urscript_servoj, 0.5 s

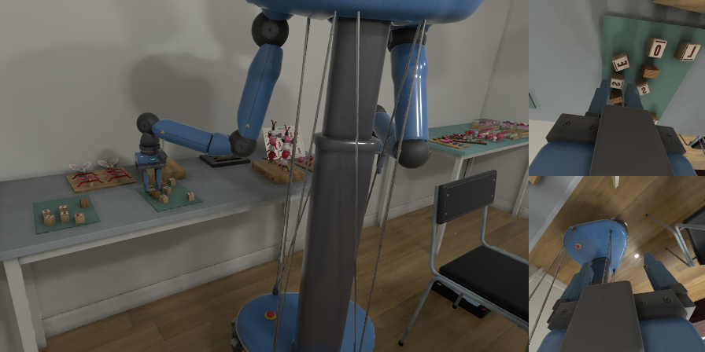R joints 0 -35 142 0 -107 0, 219 -216 93, 0 0 -100, 0 -100 0, 94. L joints 85 5 100 0 -105 -56, 117 600 43, 0 0 -100, 47 -88 0, 32. Torso joints 692. Base. Camera -1047 319 512, 94 -9 -34, -8 -100 6
servoj([0.0023, -0.6028, 2.4771, 0.0018, -1.8727, -0.0016]) # right
rq_move(0) # right
servoj([1.4749, 0.0951, 1.7417, 0.0006, -1.8411, -0.9837]) # left
rq_move(168) # left
set_torso([0.692])
set_base([0.000, 0.000, 0.0000])

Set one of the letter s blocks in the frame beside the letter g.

servoj([1.4747, 0.0898, 1.7019, 0.0006, -1.7962, -0.9834]) # left
rq_move(206) # left
set_base([0.000, 0.000, -0.0002])
